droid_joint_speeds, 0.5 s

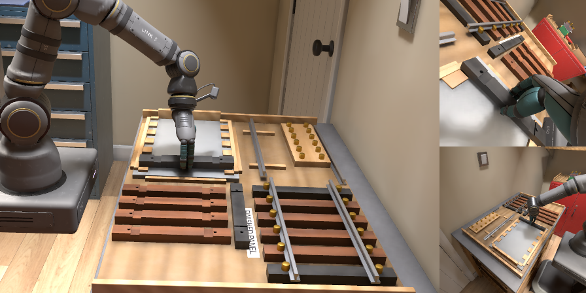R joints -14 10 4 117 -30 64 124, 409 36 55, 2 17 -99, 2 -99 -17, 21, tips 13 24 106, 18 58 107, 3 57 107. Torso joints 463. Base. Camera 406 -1036 578, 6 91 -41, 100 -4 6

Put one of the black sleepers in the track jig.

[0.01, 0.04, -0.01, -0.02, 0.00, 0.02, -0.03, 0.92, 0.000, 0.000, 0.000, 0.000, 0.000, 0.000, 0.000, 0.000, 0.000, 0.000, 0.000, 0.000, 0.000]
